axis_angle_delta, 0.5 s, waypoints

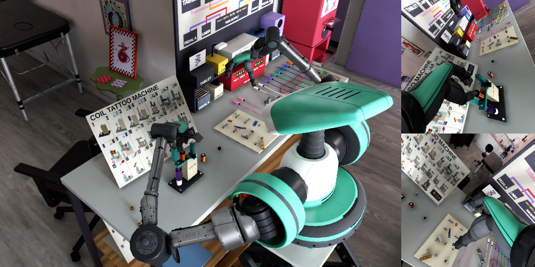R 470 -262 1198, 0 0 -100, 99 17 0, 96, tips 15 -12 123, 21 106 124, 4 106 125, -13 107 122, -28 104 102. L 464 74 1083, 10 -16 -98, -47 86 -19, 22, tips 15 -28 124, 24 -65 125, 6 -65 126, -10 -40 66, -21 -40 59. Base. Camera -228 744 1950, 51 -57 -65, -74 -67 0

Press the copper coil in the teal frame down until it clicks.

right position: 0.0 0.0 0.0
left position: 0.3 -0.3 0.2; rotation: -0.24 -0.08 0.97 10.4; gripper: 2.2; thumb: 0.0 0.0 0.0; index: 0.0 0.0 0.0; middle: 0.0 0.0 0.0; ring: 0.0 0.0 0.0; little: 0.0 0.0 0.0
base: 0.0 0.0 0.0
